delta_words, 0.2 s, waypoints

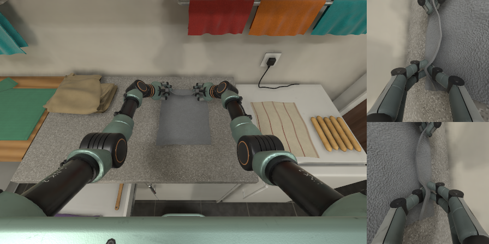R 69 648 629, -48 63 61, 1 -69 72, 0, tips 0 -8 147, 12 6 148, -12 6 147. L -79 646 633, 49 62 61, -1 70 -71, 0, tips 0 6 146, 12 -7 148, -12 -8 147. Base. Head 0 56. Camera 829, 0 83 55, 100 0 0

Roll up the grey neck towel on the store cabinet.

R up 3t500496497i500505498m500506499 L up 2 open 1t500506498i500494498m500495498 B499500500 E500498
